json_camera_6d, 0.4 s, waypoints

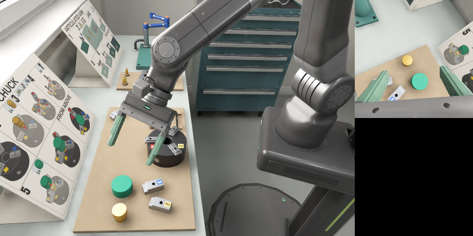R -103 72 545, -41 90 14, -90 -42 12, 88. Base. Camera 602, 4 -77 -64
{"arm": {"position": [-0.103, 0.072, 0.545], "rotation": [-0.171, 0.075, -0.982, -0.897, -0.424, 0.123], "gripper": 0.088}, "base": [0.000, 0.000, 0.000]}

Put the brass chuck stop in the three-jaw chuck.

{"arm": {"position": [-0.125, 0.117, 0.521], "rotation": [-0.437, -0.139, -0.889, -0.786, -0.421, 0.452], "gripper": 0.088}, "base": [0.000, 0.000, 0.000]}
